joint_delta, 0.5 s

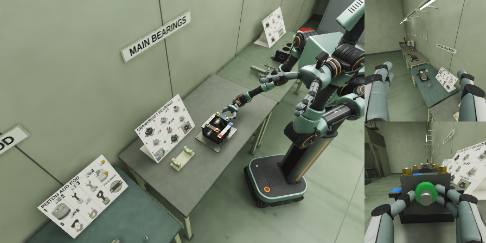R joints -1 14 50 135 -62 -46, 494 -221 115, 76 65 0, 65 -76 0, 37, tips 0 -27 145, 12 27 146, -12 27 146. L joints 77 15 118 1 -115 90, 557 350 877, 95 25 -17, 25 -97 -6, 126, tips 0 75 145, 12 -74 147, -12 -74 147. Torso joints 919. Base. Camera 879 761 1315, -4 -64 -77, -99 15 -7

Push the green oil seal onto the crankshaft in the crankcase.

R507495494496502500485t500528488i500477493m500476492 L499501499501502501500 B500500500
